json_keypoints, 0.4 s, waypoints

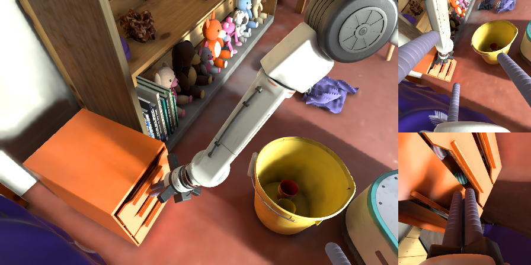R 814 -375 236, 65 -25 -72, -67 26 -69, 8. L 569 -21 558, -16 -88 -44, -93 29 -23, 116. Camera 744 -20 940, -13 -60 -79, -97 24 -3
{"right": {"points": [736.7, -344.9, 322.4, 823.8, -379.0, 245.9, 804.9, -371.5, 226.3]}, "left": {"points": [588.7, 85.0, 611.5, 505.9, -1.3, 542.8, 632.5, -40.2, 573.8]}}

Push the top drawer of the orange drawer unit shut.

{"right": {"points": [706.0, -317.7, 349.9, 790.5, -351.1, 270.8, 777.1, -345.8, 256.8]}, "left": {"points": [588.7, 85.1, 611.4, 506.0, -1.2, 542.6, 632.5, -40.1, 573.8]}}
